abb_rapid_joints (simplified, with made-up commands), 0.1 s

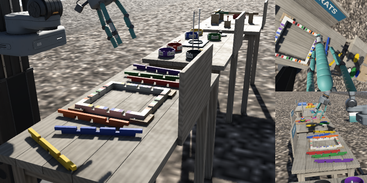R joints 9 -5 -5 136 -7 25 -85, 561 -51 280, 47 -4 -88, 85 -25 46, 71. Torso joints 799. Base. Camera 1056 -982 492, -40 84 -36, 91 42 -2
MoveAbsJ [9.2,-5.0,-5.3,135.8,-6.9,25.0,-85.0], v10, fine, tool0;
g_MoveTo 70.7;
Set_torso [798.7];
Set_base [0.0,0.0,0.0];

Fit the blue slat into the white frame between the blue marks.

MoveAbsJ [14.6,-1.1,-0.8,131.0,-2.0,27.3,-79.8], v400, fine, tool0;
g_MoveTo 31.7;
